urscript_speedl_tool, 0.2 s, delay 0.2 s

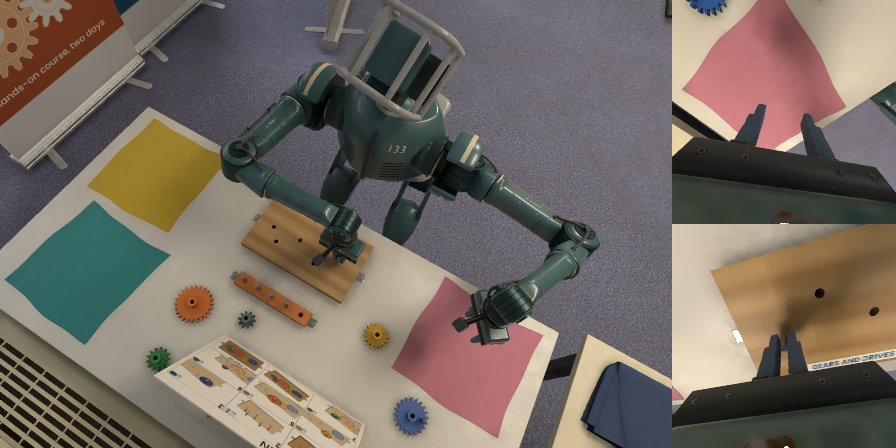R 74 1104 424, 0 100 0, -86 0 51, 11. L 383 999 215, -1 100 0, -8 0 100, 50. Base. Camera 1955, 5 90 43, 100 -6 0

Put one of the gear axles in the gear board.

speedl(in_tool([-0.001, -0.001, 0.013, 0.00, 0.00, 0.00]), a=5) # right
rq_move(255) # right
speedl(in_tool([0.000, 0.000, 0.000, 0.00, 0.00, 0.00]), a=5) # left
rq_move(139) # left
set_base([0.000, 0.000, 0.00])
